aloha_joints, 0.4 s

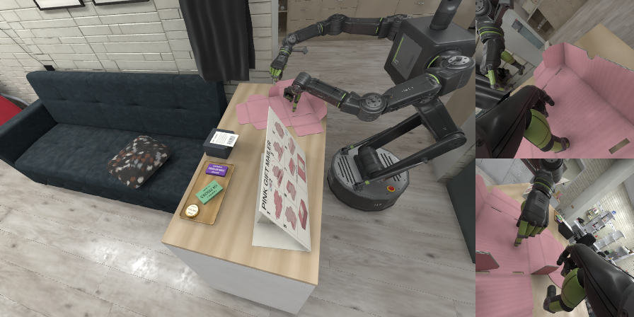R joints 90 35 -91 62 125 -44 -55, 659 -131 74, 25 19 -95, 40 87 28, 27, tips 16 18 107, 16 76 108, 6 44 74, -10 40 66, -21 39 60. L joints 76 17 -69 61 93 -68 -53, 592 15 16, 15 0 -99, -4 100 0, 49, tips 14 -1 124, 13 -87 125, 6 -44 73, -9 -41 65, -21 -40 59. Torso joints 364. Base. Camera 768 1011 761, 12 -65 -75, -99 -2 -13
[1.333, 0.298, -1.204, 1.072, 1.631, -1.180, -0.920, 0.51, 0.014, -0.001, 0.124, 0.013, -0.087, 0.125, 0.006, -0.044, 0.073, -0.009, -0.041, 0.065, -0.021, -0.040, 0.059, 1.563, 0.602, -1.592, 1.081, 2.182, -0.769, -0.960, 0.28, 0.016, 0.018, 0.107, 0.016, 0.076, 0.108, 0.006, 0.044, 0.074, -0.010, 0.040, 0.066, -0.021, 0.039, 0.060, 0.364, 0.000, 0.000, 0.000]

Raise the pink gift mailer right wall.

[1.314, 0.284, -1.223, 1.044, 1.620, -1.180, -0.935, 0.50, 0.015, -0.003, 0.124, 0.015, -0.090, 0.125, 0.006, -0.044, 0.073, -0.009, -0.041, 0.065, -0.021, -0.040, 0.059, 1.492, 0.864, -1.484, 1.214, 2.277, -0.885, -1.128, 0.28, 0.016, 0.018, 0.107, 0.016, 0.076, 0.107, 0.007, 0.044, 0.075, -0.010, 0.040, 0.066, -0.021, 0.039, 0.060, 0.364, 0.000, 0.000, 0.000]
